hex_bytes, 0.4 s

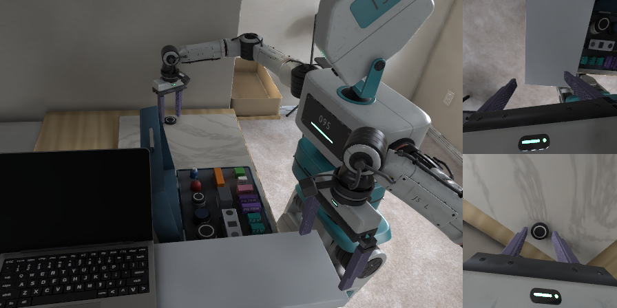R -164 851 1333, 0 100 -1, -76 0 -66, 66. L 245 602 485, 0 100 0, -41 0 91, 128. Base. Camera 1749, 6 61 79, 100 -10 0

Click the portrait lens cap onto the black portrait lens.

8077FD8938008008007C1800800800800800800000800800800
